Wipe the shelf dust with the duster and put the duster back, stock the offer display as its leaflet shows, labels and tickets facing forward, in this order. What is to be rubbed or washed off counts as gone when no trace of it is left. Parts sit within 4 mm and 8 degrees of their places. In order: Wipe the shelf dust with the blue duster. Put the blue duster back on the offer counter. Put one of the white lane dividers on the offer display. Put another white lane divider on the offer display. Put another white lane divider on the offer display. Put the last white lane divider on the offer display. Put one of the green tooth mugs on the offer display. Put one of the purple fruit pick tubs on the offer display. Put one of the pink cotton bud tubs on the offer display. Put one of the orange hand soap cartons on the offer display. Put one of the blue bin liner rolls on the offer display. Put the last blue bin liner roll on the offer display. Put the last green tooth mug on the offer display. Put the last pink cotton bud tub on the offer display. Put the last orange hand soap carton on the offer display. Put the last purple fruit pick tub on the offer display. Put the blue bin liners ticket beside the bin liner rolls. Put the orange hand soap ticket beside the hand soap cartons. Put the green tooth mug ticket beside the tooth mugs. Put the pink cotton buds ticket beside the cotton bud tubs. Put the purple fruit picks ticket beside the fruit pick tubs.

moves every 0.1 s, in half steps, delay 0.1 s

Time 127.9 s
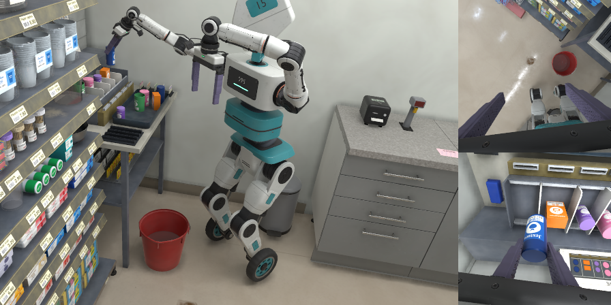C530 R354675804448585513474499404047e456651787 L496650612500600500438500579128e569597597

R473532553503532501500
R482534535503526501500
R489530518503516501500
R496516508503508501500
R499504503
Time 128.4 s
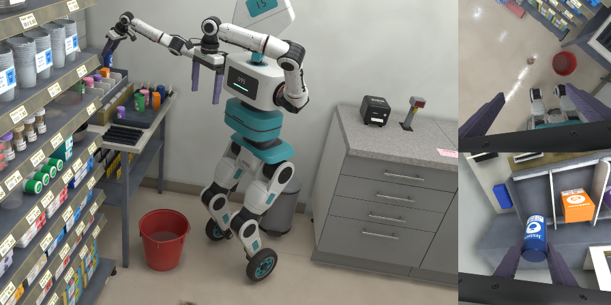C530 R350683812452584525455500411047e452651781 L496650612500600500438500579128e569597597

hold
hold
R502516499500502500500
R502536499
R501548502500502500500
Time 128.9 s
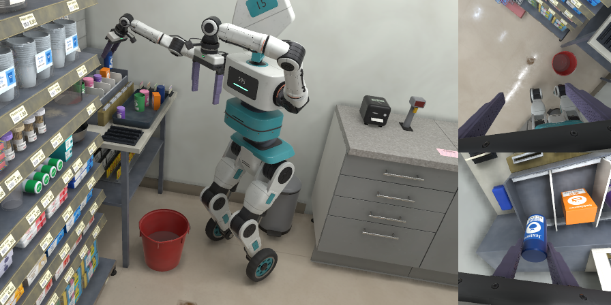C530 R350686812452584525454500411047e453651782 L496650612500600500438500579128e568597597

R500550500
R502546499
R502538499
R502528499
R500520500500502500511
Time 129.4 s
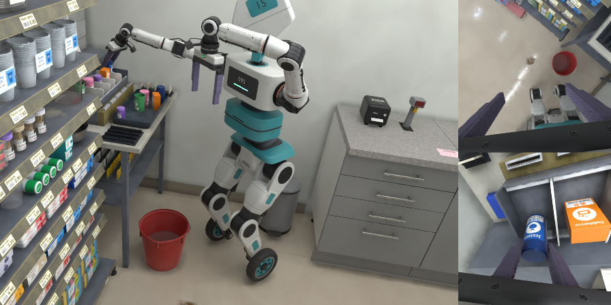C530 R350699812452584526453500412047e456656786 L496650612500600500438500579128e569597597

R500510500
hold
hold
hold
hold
hold
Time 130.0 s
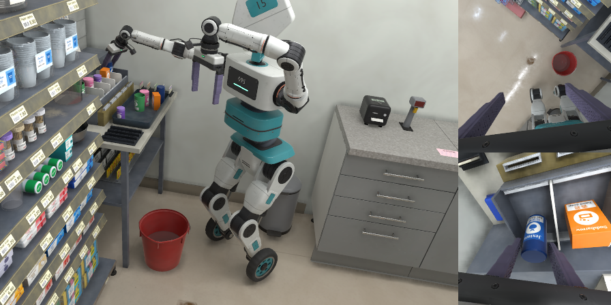C530 R350700812452584526452500412058e456656786 L496650612500600500438500579128e569597597

hold
R500470500e497486497 Le502500499
R502442499499500498503
R514440498496506495500
R530454494495514491500
R549478496491522486500
